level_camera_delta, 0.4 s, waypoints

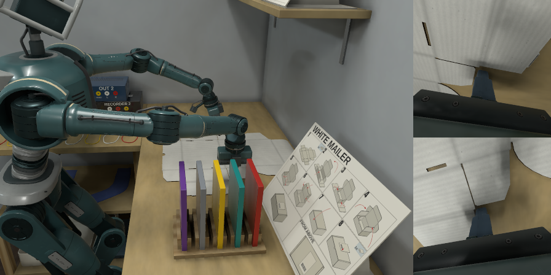R 105 652 1003, 1 100 1, 100 -1 9, 0. L 66 649 1418, 29 96 2, -10 1 99, 0. Base. Camera 664, 1 44 90, 100 -2 0

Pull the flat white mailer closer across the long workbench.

R473501492500503501500 L484501492499503500501 B501500500
